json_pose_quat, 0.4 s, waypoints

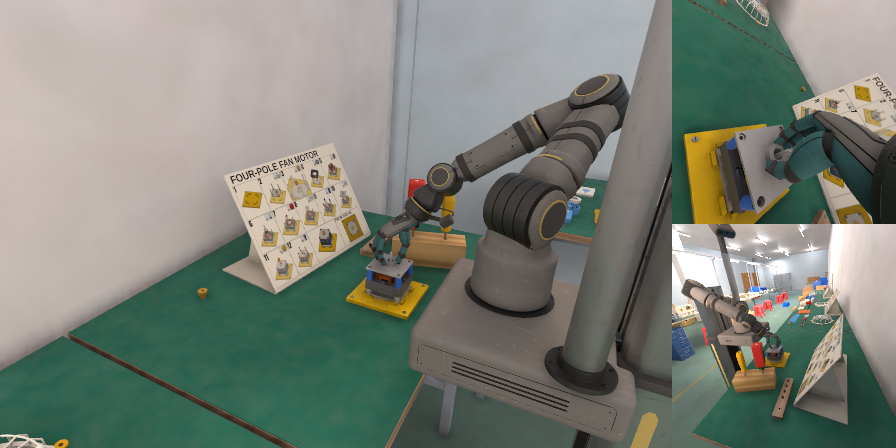R 327 -114 96, 2 -1 -100, 84 54 2, 21, tips 13 23 104, 20 56 105, 6 57 105. Base. Camera 2 741 577, 44 -80 -40, -87 -48 1
{"arm": {"position": [0.327, -0.114, 0.096], "rotation": [0.013, 0.480, 0.877, 0.002], "gripper": 0.021, "thumb": [0.013, 0.023, 0.104], "index": [0.020, 0.056, 0.105], "middle": [0.006, 0.057, 0.105]}, "base": [0.000, 0.000, 0.000]}

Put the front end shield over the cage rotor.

{"arm": {"position": [0.325, -0.116, 0.095], "rotation": [0.000, 0.480, 0.877, 0.005], "gripper": 0.006, "thumb": [0.015, 0.033, 0.102], "index": [0.019, 0.051, 0.104], "middle": [0.005, 0.053, 0.103]}}
